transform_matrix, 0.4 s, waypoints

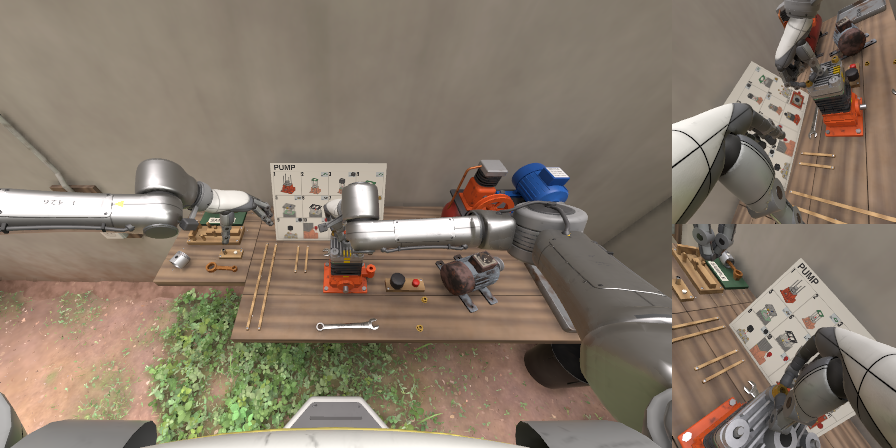R 590 2 219, -3 -3 -100, 92 40 -4, 2, tips 18 38 122, 19 65 124, 7 48 68, -11 46 60. L 548 235 280, 0 0 -100, -62 79 0, 104, tips 9 10 133, 25 -111 135, 7 -113 136, -11 -113 132. Base. Head 0 49. Camera 135 1 781, 66 0 -75, 0 -100 0
right matrix: -0.396 0.918 -0.027 0.590 0.918 0.396 -0.031 0.002 -0.018 -0.037 -0.999 0.219; gripper: 0.002; thumb: 0.018 0.038 0.122; index: 0.019 0.065 0.124; middle: 0.007 0.048 0.068; ring: -0.011 0.046 0.060
left matrix: -0.786 -0.618 0.002 0.548 -0.618 0.786 0.000 0.235 -0.002 -0.001 -1.000 0.280; gripper: 0.104; thumb: 0.009 0.010 0.133; index: 0.025 -0.111 0.135; middle: 0.007 -0.113 0.136; ring: -0.011 -0.113 0.132
base: 0.000 0.000 0.000
head: 0.001 0.850

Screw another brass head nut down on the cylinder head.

right matrix: 0.097 0.995 -0.025 0.587 0.995 -0.098 -0.038 0.004 -0.040 -0.022 -0.999 0.219; gripper: 0.000; thumb: 0.018 0.051 0.117; index: 0.022 0.050 0.117
left gripper: 0.103; index: 0.025 -0.112 0.135
base: 0.000 0.000 -0.001
